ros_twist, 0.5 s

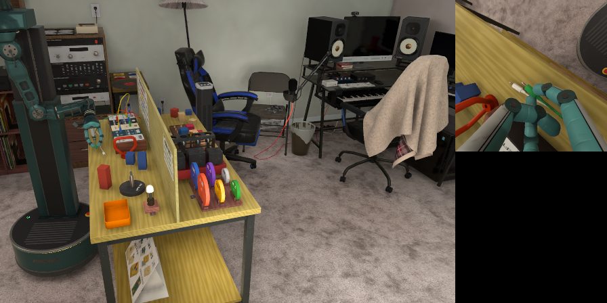R 134 352 869, 45 16 -88, -87 -13 -47, 21, tips 0 29 104, 11 6 154, -12 7 153. Base. Camera 2096 829 1792, -89 12 -45, 12 99 3

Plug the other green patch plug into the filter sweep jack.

twist: {linear: {x: -0.029, y: 0.047, z: 0.032}, angular: {x: 0.14, y: 0.63, z: -0.27}}
gripper: {position: 0.006}
thumb: {thumb_x: 0.000, thumb_y: 0.000, thumb_z: 0.000}
index: {index_x: 0.000, index_y: 0.000, index_z: 0.000}
middle: {middle_x: 0.000, middle_y: 0.000, middle_z: 0.000}
cmd_vel: {linear: {x: 0.000, y: 0.000}, angular: {z: 0.000}}
